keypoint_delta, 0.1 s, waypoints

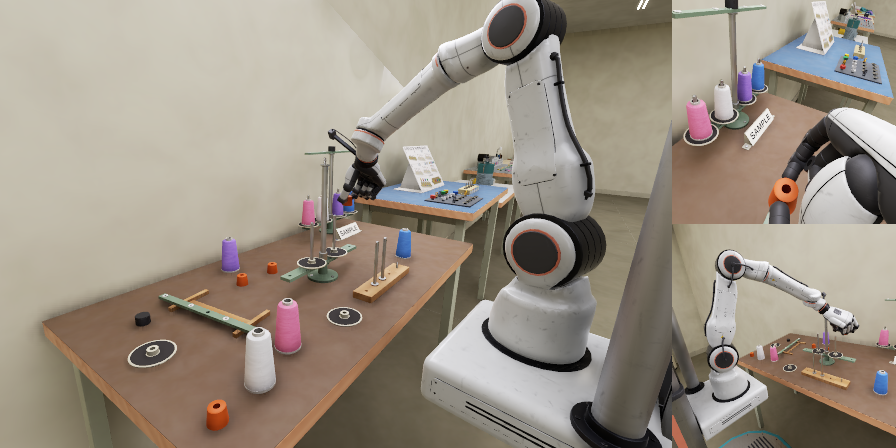R 43 231 1112, -37 90 22, 49 -1 87, 13, tips 25 42 155, 25 88 156, 9 64 89, -15 61 79, -31 60 72. Base. Camera 458, 1 27 96, 100 -3 0

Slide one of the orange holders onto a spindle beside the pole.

R498485442516502521509503496t501510497i502491496m500500500r500500500l501499500 B500500500
